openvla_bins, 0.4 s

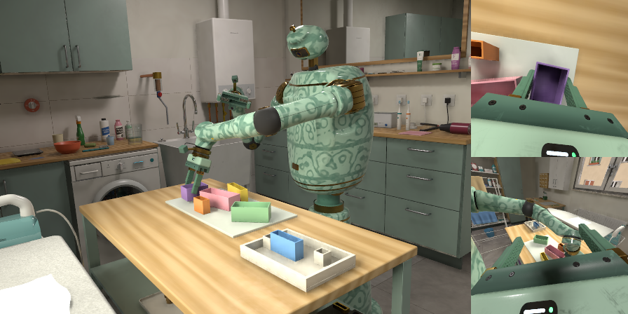R -7 -219 1521, -2 26 -97, -97 -24 -5, 110. L -164 116 1393, -28 96 0, -51 -14 85, 56. Base. Camera 425, -5 -98 -19

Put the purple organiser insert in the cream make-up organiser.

128 128 128 128 128 128 255 133 83 105 128 128 128 103 128 128 128
